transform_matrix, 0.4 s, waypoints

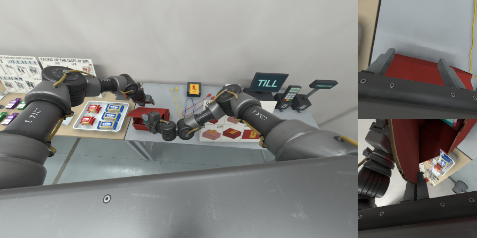R 500 157 219, 66 66 -35, -54 9 -84, 2. L 678 174 124, 39 -6 -92, -14 -99 1, 90. Base. Camera 118 -7 797, 52 -5 -86, -9 -100 0
right matrix: 0.524 -0.539 0.659 0.500 -0.742 0.092 0.665 0.157 -0.419 -0.837 -0.351 0.219; gripper: 0.002
left matrix: 0.912 -0.138 0.387 0.678 -0.124 -0.990 -0.061 0.174 0.392 0.008 -0.920 0.124; gripper: 0.090
base: 0.000 0.000 0.000

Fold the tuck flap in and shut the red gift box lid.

right matrix: 0.526 -0.537 0.660 0.500 -0.741 0.093 0.665 0.157 -0.419 -0.839 -0.349 0.219; gripper: 0.000
left matrix: 0.907 -0.163 0.388 0.679 -0.148 -0.987 -0.067 0.170 0.394 0.003 -0.919 0.119
